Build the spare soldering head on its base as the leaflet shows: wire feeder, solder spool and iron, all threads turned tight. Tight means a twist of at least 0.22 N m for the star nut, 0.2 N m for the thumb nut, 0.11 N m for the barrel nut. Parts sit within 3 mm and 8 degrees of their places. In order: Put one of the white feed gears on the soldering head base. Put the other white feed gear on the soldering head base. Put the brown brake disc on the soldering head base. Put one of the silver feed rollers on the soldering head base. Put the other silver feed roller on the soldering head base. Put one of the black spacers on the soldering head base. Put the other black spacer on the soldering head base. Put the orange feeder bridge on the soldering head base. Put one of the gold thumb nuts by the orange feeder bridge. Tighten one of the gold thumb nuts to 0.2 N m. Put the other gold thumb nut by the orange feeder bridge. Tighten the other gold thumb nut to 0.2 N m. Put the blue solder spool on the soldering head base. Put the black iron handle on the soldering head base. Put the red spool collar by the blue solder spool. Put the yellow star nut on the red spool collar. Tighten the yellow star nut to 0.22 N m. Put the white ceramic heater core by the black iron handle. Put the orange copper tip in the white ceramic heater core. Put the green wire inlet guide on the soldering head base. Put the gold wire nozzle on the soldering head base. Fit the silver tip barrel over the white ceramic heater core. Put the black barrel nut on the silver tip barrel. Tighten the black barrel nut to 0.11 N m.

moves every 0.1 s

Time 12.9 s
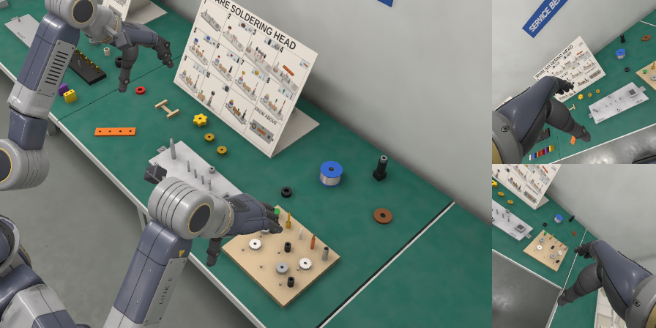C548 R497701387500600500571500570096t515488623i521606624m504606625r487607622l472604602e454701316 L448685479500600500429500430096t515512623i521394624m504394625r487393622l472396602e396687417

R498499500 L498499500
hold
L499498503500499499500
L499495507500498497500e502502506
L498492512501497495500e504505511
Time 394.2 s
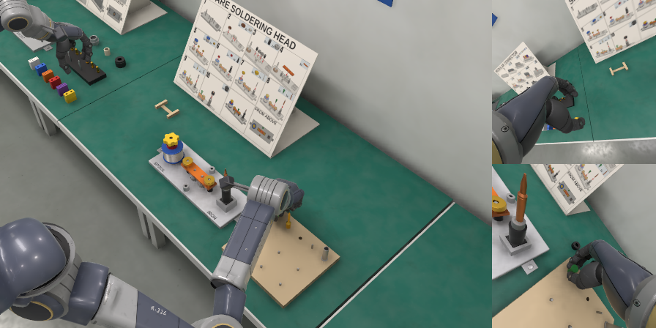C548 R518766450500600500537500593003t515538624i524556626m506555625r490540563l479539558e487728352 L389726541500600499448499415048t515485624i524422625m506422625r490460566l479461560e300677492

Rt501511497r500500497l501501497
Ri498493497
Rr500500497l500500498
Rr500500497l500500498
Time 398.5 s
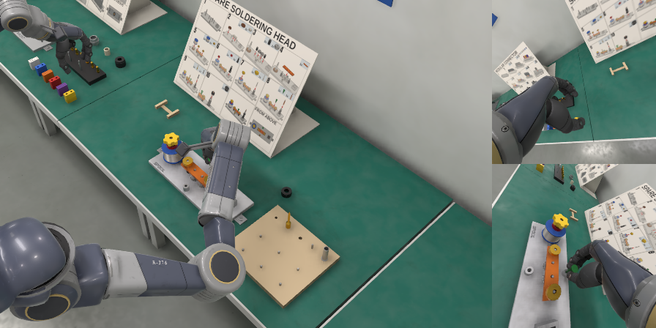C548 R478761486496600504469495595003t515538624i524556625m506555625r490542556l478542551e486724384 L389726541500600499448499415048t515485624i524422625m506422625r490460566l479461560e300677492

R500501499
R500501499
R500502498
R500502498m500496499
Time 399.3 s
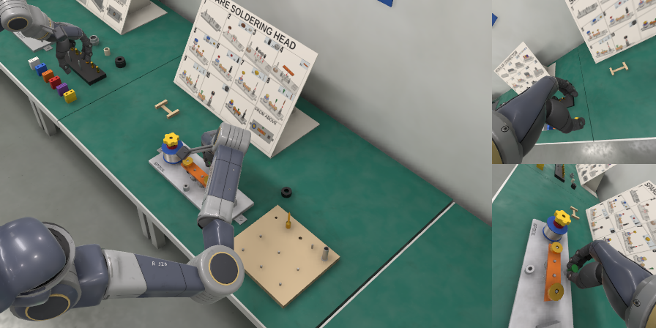C548 R478764486496600504469495595002t516538624i524556626m506554625r490543556l478542551e485725384 L389726541500600499448499415048t515485624i524422625m506422625r490460566l479461560e300677492

R500503498
hold
hold
Rt501509497i499494498m500497498
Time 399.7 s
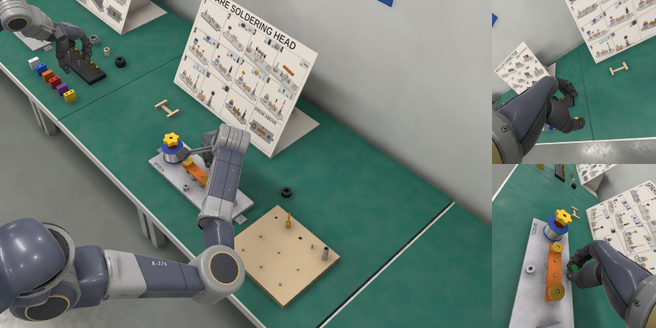C548 R478764486497600504469495595002t516538624i524556626m506554625r490543556l478542551e486725383 L389726541500600499448499415048t515485624i524422625m506422625r490460566l479461560e300677492

Rt500504499i499497499m500499499
Rt500499500i500501500m500501500
Rt500498500i500502500m500502501
Rt500497500i500503500m500503501
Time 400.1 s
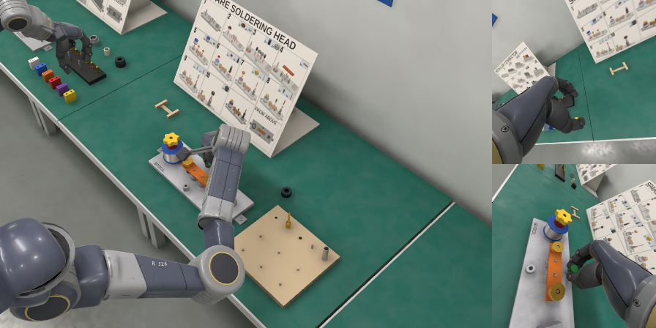C548 R478764486496600504469495595005t516536624i524558626m506554625r490543556l478542551e486725383 L389726541500600499448499415048t515485624i524422625m506422625r490460566l479461560e300677492

R500499499t500496500i500504500m500505501
R500491499t500491500i500509500m500513501r500498502l500499501
R500481499t500491500i500509500m500516500r500499504l501498505
R502474497m500510500r500497505l500498503
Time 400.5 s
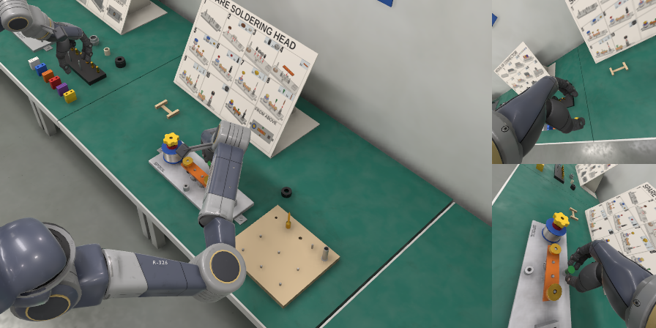C548 R478760486497600504469495595022t515529624i524566626m506565625r490541558l478541552e486723384 L389726541500600499448499415048t515485624i524422625m506422625r490460566l479461560e300677492

R505473493i499503500m500503500r500499506l501498506
R513475485
R522479477r500501503e508491485
R531485470499500500500m501499500r500500502l500500502e508492480
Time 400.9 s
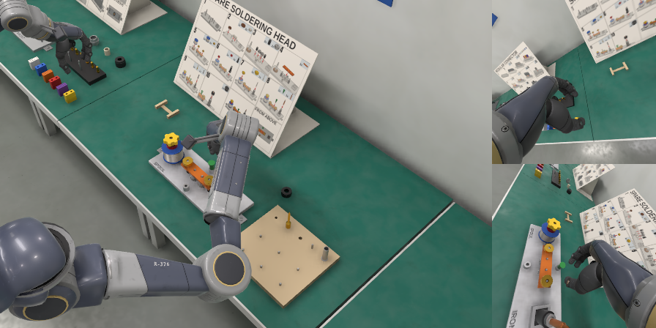C548 R484750480497600504469495595028t515526624i523569626m506569625r490540564l479539558e489719380 L389726541500600499448499415048t515485624i524422625m506422625r490460566l479461560e300677492

R536491465499500499500r500500502e507495477
R539495461499500499500e506496475
R541497459498500499500
R542498459
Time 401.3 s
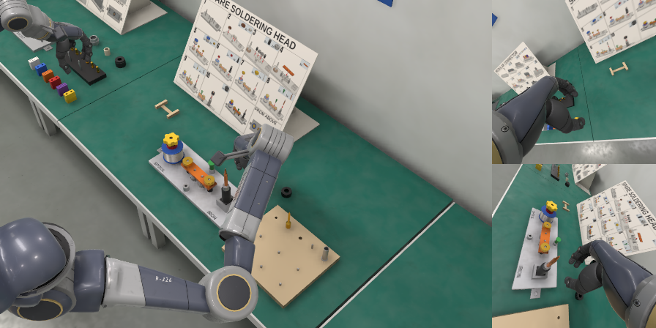C548 R502747464498600502470497595028t515526624i523569626m507568625r490540566l479539559e492717368 L389726541500600499448499415048t515485624i524422625m506422625r490460566l479461560e300677492

R541499460499499499500
R539500462e502495484
R535501465498500499500e502493486
R527505472e501496491
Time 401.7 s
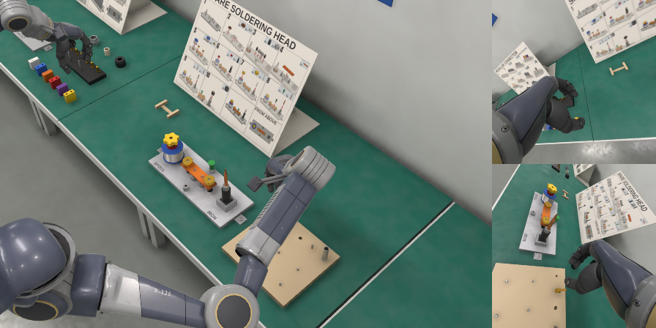C548 R520747447499600501469499595028t515525624i523569626m507568625r490540566l479539559e493716360 L389726541500600499448499415048t515485624i524422625m506422625r490460566l479461560e300677492

R518507482e500499495
R508505491
R502501496
hold
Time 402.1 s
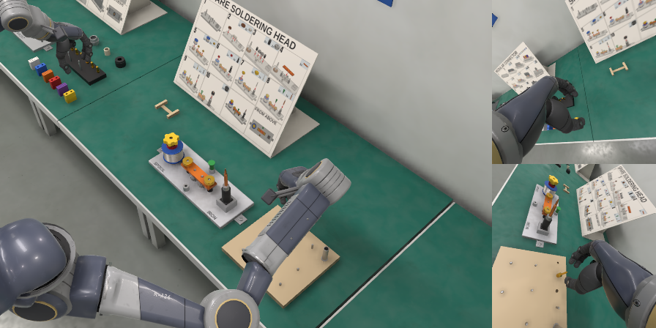C548 R525749442500600500469500595028t515525624i523569626m507568625r490540566l479539559e493716358 L389726541500600499448499415048t515485624i524422625m506422625r490460566l479461560e300677492

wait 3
R499500500
hold
R499500500
hold
